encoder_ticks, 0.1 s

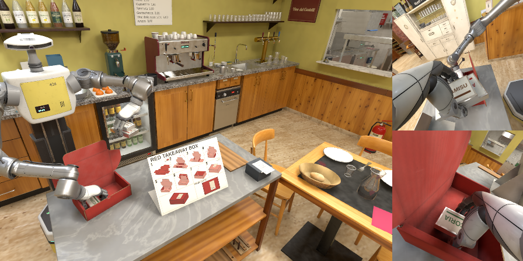R joints 57 28 -62 68 100 -65 -50, 639 -47 823, -21 -1 -98, -1 100 0, 69, tips 12 8 134, 24 94 135, 6 93 135, -11 94 131. L joints 65 61 -42 102 112 -78 -18, 611 190 1153, -20 -5 -98, -26 97 0, 68, tips 12 -8 134, 26 -92 136, 7 -92 135, -10 -92 131. Torso joints 797. Base. Camera 1580 -297 1723, -60 64 -49, 72 69 3
2697,2362,1345,2818,3184,1311,1474,69,12,8,134,24,94,135,6,93,135,-11,94,131,2783,2742,1570,3210,3320,1164,1844,68,12,-8,134,26,-92,136,7,-92,135,-10,-92,131,797,0,0,2048

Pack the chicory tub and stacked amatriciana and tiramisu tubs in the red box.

2707,2374,1332,2835,3197,1317,1483,70,12,8,134,24,93,135,6,93,135,-11,94,131,2785,2743,1571,3210,3322,1163,1846,53,7,-27,132,25,-83,135,6,-86,134,-10,-89,131,795,0,0,2048
